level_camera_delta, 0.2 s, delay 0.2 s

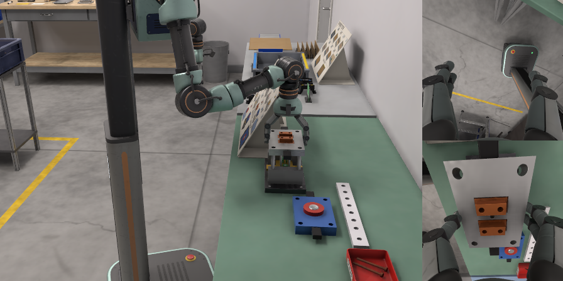R 233 642 1455, 0 100 0, 100 0 -9, 103, tips 0 -61 146, 12 59 147, -12 59 147. L -71 629 2079, 0 100 0, 24 0 -97, 126, tips 0 75 145, 12 -74 147, -12 -74 147. Base. Camera 783, -1 40 91, 100 2 0

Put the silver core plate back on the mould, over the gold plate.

R499511501500500500485t500541497i500467499m500467499 L499500500 B500500500
